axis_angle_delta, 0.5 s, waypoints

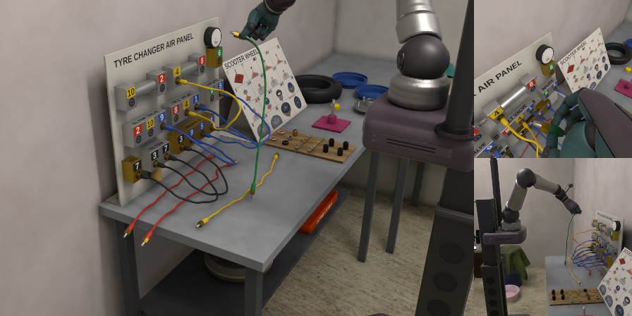R 543 39 1248, 50 37 -78, 40 -90 -17, 1, tips 18 35 106, 19 57 108, 7 45 62, -10 43 56, -22 42 51. Base. Camera -173 1310 1616, 44 -78 -45, -87 -50 1

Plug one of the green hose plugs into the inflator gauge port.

position: 8.5 -15.8 -10.3; rotation: -0.13 0.54 -0.83 18.6; gripper: 0.0; thumb: 0.2 1.5 -0.8; index: 0.3 -1.3 -0.8; middle: 0.0 0.0 0.0; ring: 0.0 0.0 0.0; little: 0.1 -0.1 0.1
base: 0.0 0.0 0.0
